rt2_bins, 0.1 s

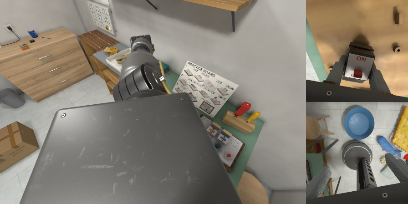R 310 -400 545, 0 0 -100, -64 -77 0, 110. L 132 716 35, 0 0 -100, 22 -98 0, 42. Base. Head 80 52. Camera 63 74 823, 11 60 -79, 98 -17 0

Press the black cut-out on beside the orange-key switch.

0 128 128 128 128 128 128 0 128 128 133 128 128 128 180 128 128 128 128 128
